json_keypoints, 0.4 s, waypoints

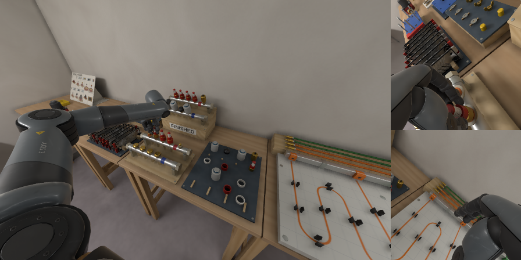R 400 -364 404, -1 0 -100, 100 0 -1, 96, tips 17 -13 122, 29 106 123, 6 107 125, -18 107 121. L 609 480 132, -3 -20 -98, -9 -98 20, 17, tips 16 -28 124, 25 -62 125, 6 -61 125, -13 -40 62. Base. Head 22 36. Camera 131 33 577, 75 30 -58, 37 -93 0
{"right": {"points": [401.3, -364.2, 523.6, 342.5, -364.4, 404.0, 458.5, -364.4, 403.2], "thumb": [16.9, -12.7, 121.9], "index": [29.1, 106.0, 123.5], "middle": [5.6, 107.0, 124.6], "ring": [-18.0, 106.8, 121.1]}, "left": {"points": [612.3, 503.2, 249.2, 607.1, 461.5, 135.3, 610.5, 497.6, 128.0], "thumb": [16.3, -28.3, 123.6], "index": [24.9, -62.2, 125.3], "middle": [5.6, -61.4, 124.8], "ring": [-13.2, -40.3, 62.5]}, "base": [0.0, 0.0, 0.000], "head": [0.384, 0.621]}

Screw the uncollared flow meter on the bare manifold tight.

{"right": {"points": [402.2, -364.2, 523.5, 343.4, -364.3, 403.8, 459.4, -364.4, 403.1]}, "left": {"points": [632.0, 491.5, 248.9, 601.6, 473.3, 133.8, 620.0, 484.3, 129.3], "thumb": [19.1, -47.8, 118.0], "index": [23.9, -51.3, 121.8], "middle": [5.6, -53.1, 121.0], "ring": [-13.2, -40.8, 58.0]}}
